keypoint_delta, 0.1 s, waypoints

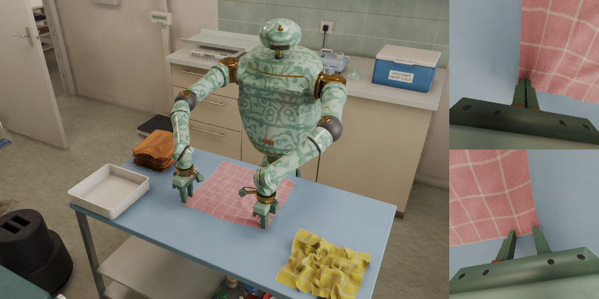R -166 983 1240, 1 100 1, -49 2 -87, 34. L 128 987 1077, -1 100 0, 48 0 88, 2. Base. Camera 1001, -1 52 85, 100 2 0

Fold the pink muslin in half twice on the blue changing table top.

R499503497499501497499499497 L500504500503500505499500497 B500500500
